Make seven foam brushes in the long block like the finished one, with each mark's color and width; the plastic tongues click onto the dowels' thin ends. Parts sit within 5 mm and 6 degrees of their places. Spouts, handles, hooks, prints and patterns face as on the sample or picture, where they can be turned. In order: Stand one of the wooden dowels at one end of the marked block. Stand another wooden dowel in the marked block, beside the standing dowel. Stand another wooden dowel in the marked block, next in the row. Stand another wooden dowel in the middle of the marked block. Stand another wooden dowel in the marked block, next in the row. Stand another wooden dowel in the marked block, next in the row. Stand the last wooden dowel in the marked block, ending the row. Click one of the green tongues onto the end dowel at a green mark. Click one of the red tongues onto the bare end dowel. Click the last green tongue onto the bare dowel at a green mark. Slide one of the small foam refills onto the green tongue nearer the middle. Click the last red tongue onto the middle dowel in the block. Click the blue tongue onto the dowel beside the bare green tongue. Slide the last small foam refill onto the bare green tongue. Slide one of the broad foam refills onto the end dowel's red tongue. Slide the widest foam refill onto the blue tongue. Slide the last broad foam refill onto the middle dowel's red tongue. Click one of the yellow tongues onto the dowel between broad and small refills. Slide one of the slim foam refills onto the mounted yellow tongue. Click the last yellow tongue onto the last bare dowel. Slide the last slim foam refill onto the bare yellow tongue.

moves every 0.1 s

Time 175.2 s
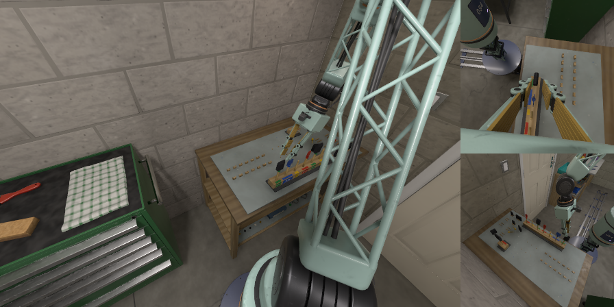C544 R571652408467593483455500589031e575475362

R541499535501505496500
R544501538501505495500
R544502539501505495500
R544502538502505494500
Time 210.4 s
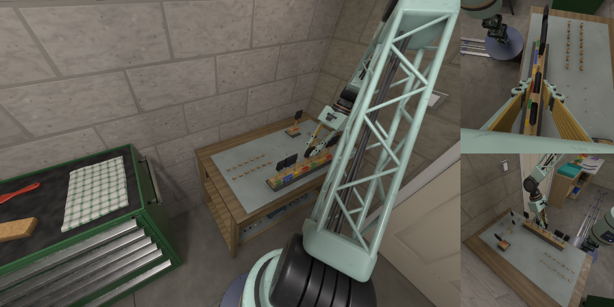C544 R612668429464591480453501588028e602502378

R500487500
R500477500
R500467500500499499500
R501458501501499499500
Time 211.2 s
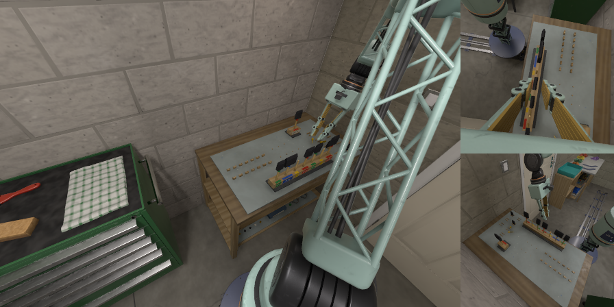C544 R613637430470594484449498586028e592483363

R505449510504495495500
R508455515504495495500
R512463521504495495500
R515472528504495495500
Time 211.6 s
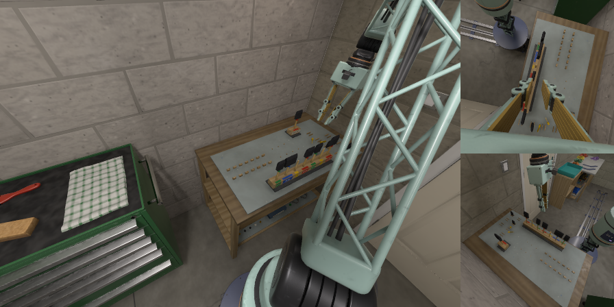C544 R616617436479597489443497582028e585474356

R519480534504495495500
R523490542504495495500
R525496547505495495500
R527501551505495494500
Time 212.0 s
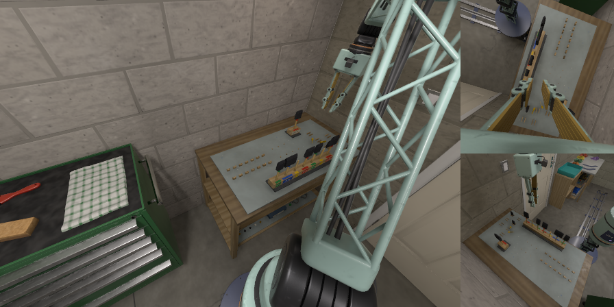C544 R624610450486599493438497578028e587479362

R529502551506496494500
R529503552507496494500
R529504551507495494500
R527507549507495493500
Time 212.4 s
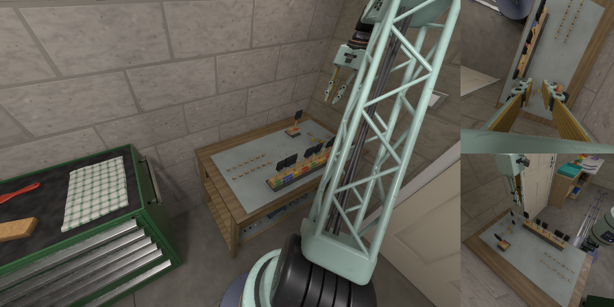C544 R637610474494600499431497573028e591492374

R524513545507495493500
R521520538507495493500
R517528532507496493500
R513537525508496493500
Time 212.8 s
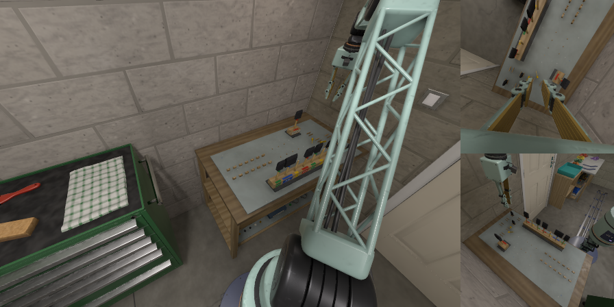C544 R646617490502600505426498567028e594503383

R510544518508495493500
R507552512507495493500
R504557508507495494500
R502559505507496494500
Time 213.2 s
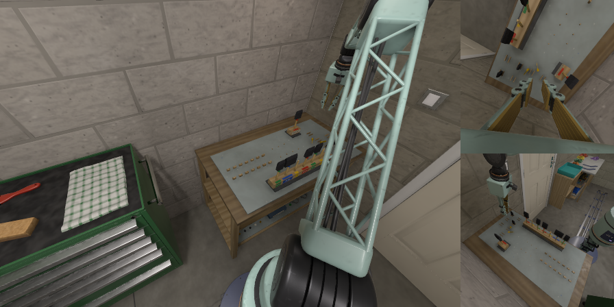C544 R649638496509599513421499562028e595508386

R502558503506496494500
R501557503505497495500
R501555502503498497500
R501551500502499498500
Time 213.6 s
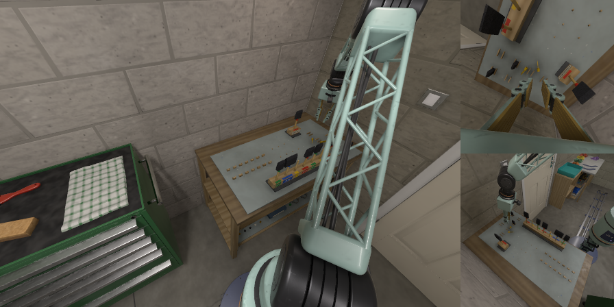C544 R650661497514597520419500558028e596514391

R501551500
R500549499
R500549499
R500547499
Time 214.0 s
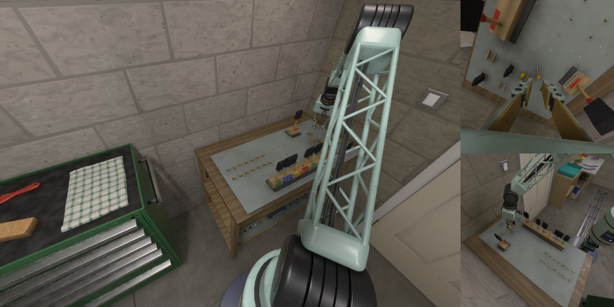C544 R650682497515597520419500558028e598526397

R500543500
R500532500
R500520500
R500508499
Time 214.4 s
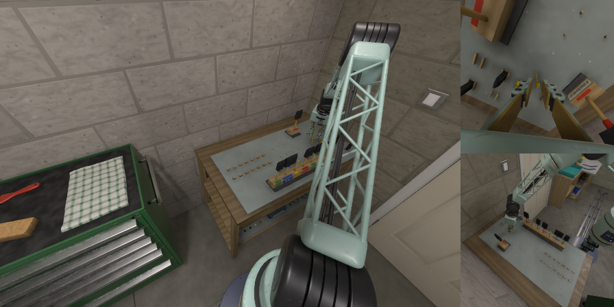C544 R650696497515597520419500558028e600535401

hold
hold
R500500500
hold
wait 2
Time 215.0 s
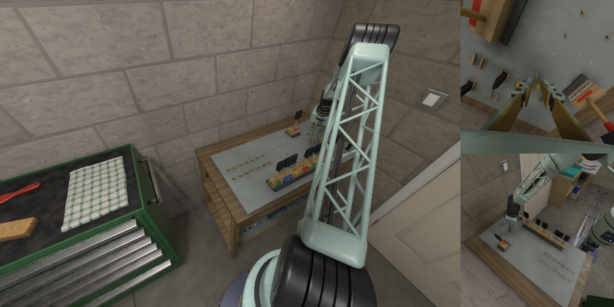C544 R650697497515597521419500558028e600535401

R500504500500499500496
R500509500
R500515500
R500518500
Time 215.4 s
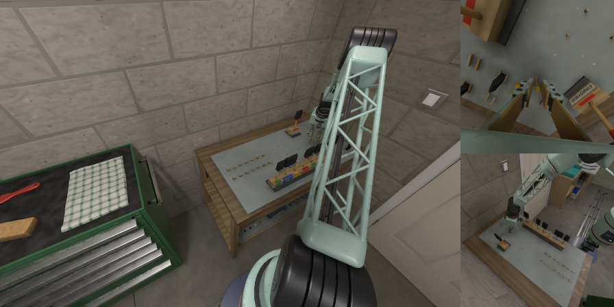C544 R650701497515597521418500557024e601537402

R500516500
R500511500
R500506500
R500503500
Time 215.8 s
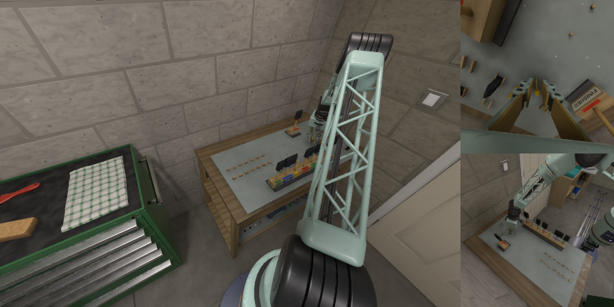C544 R650705497515597521418500557024e601541403

hold
R500501500
hold
hold
R500501500500500500476
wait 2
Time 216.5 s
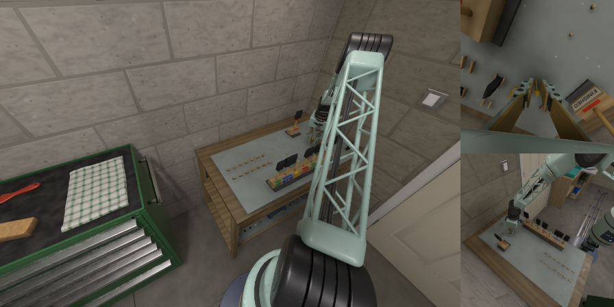C544 R650706497515597521418500557015e601541403

hold
hold
hold
R500499500
R500497500
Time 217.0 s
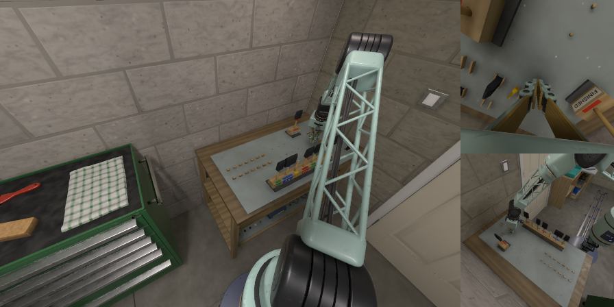C544 R650706497515597521418500557001e601541403

R500493500500500501500
R500488500499501502500
R500481498499505506500
R500474495499509511500
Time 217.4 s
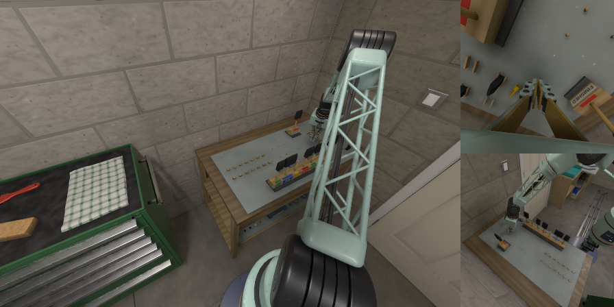C544 R650702497513597520419499558001e602538402

R500468492499511515500
R499464492499511517500
R498464491499511518500
R498464491499511518500
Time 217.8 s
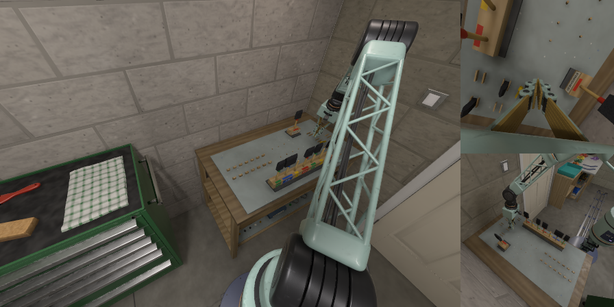C544 R650689493498598519431485571001e608532395

R498464491498511518500
R499464491498512518500
R499464491499512517500
R499463491499511517500
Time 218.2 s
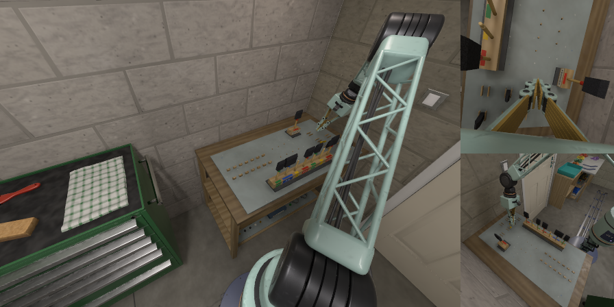C544 R649673489478596519450473582001e615528389

R499464490499511518500
R499466489499511518500
R498468487499511518500
R498471485499512518500
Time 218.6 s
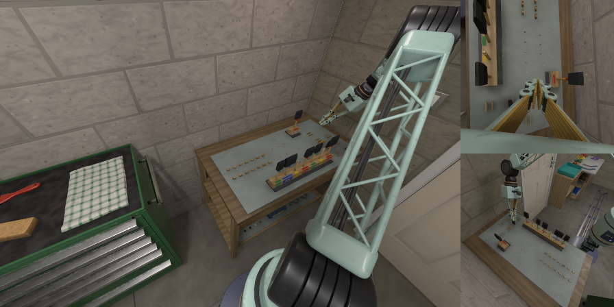C544 R648657484459588524474464590001e622524382

R499477482499512518500
R498481478499511518500
R497487473499511517500
R497491469499511517500
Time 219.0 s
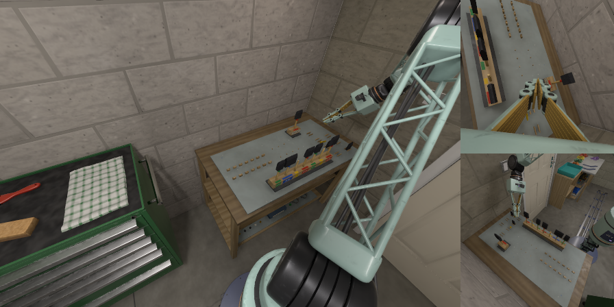C544 R647649477446578531496461592001e629520373

R497495466499511517500
R498498465498511518500
R497501465498511518500
R497504466498510517500
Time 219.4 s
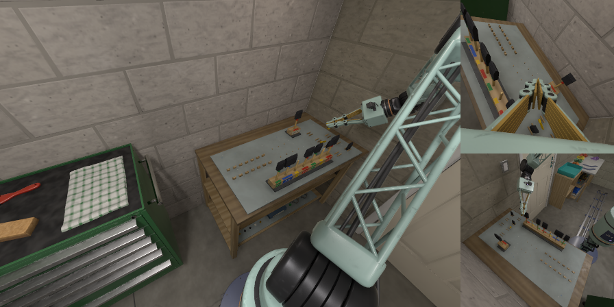C544 R646648461435563542525465590001e637517363

R497508468498510516500
R498512471498510516500
R498516473499510517500
R498520476499511517500
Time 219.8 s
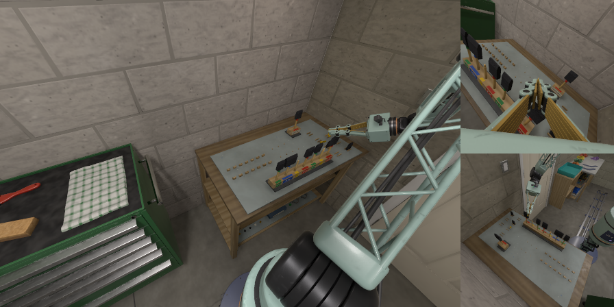C544 R645652448430548552546475585001e646520356

R498523479499511516500
R498525483498511516500
R500524488498511515500
R500521494499510515500
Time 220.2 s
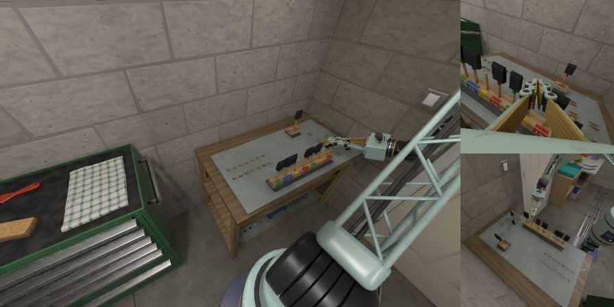C544 R644662441430533564565490576001e656531353

R500515498499508512500
R500509500499506508500
R500504500499504504500
R500502500
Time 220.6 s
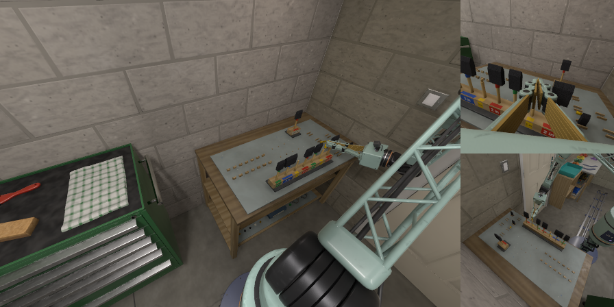C544 R644666440433524570572499569001e660539353

hold
hold
hold
hold
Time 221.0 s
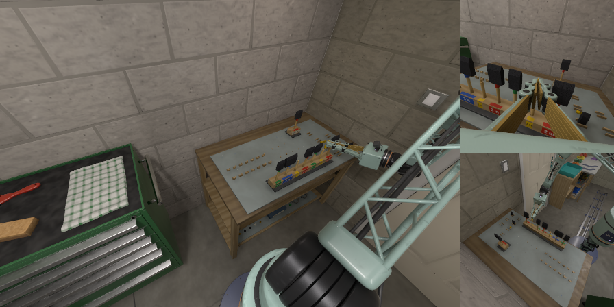C544 R644667440433524571573500569001e660539353

R499503500
R499506500
R499508501
R500507500
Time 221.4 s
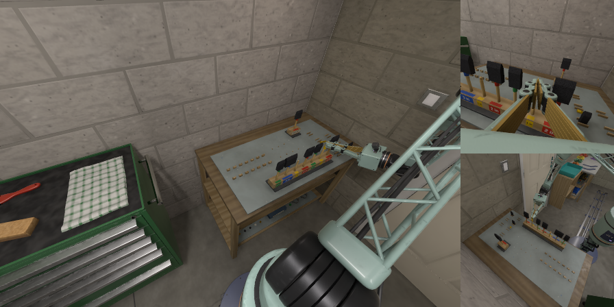C544 R644669440433524570573500569001e661541353

R500504500
R500501500500500500500
hold
hold
hold
